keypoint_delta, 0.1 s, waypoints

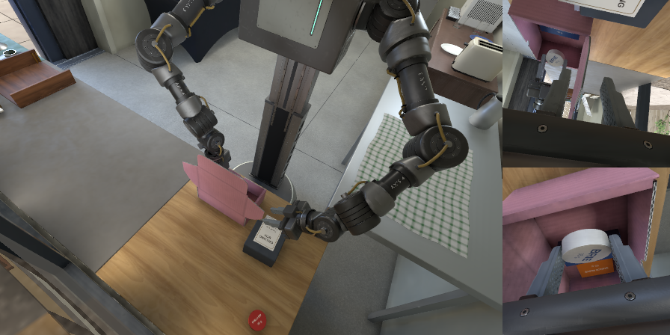R -27 807 554, 20 97 -13, 54 0 84, 54. L 144 700 352, -62 67 40, -53 1 -85, 37. Base. Camera 895, 9 79 61, 99 -11 0

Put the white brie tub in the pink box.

R499552501502500504498500495 L500500500501500500501500500 B500500500
